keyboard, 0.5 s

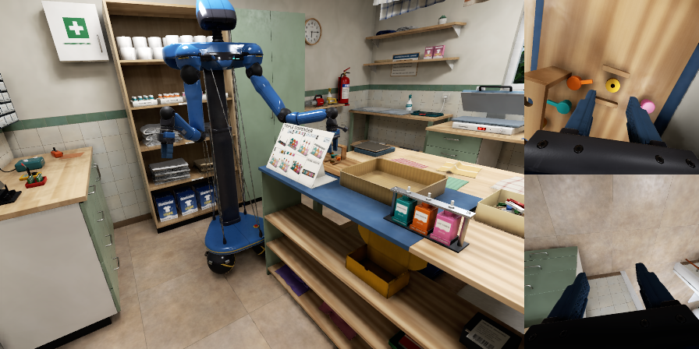R -525 374 1296, -9 95 -31, 65 -18 -74, 69. L 412 461 1539, 6 100 -3, -78 2 -62, 46. Base. Camera 555, -2 36 93, 100 5 0

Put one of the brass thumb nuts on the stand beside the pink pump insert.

L> d3 f26 s3 i2 j3
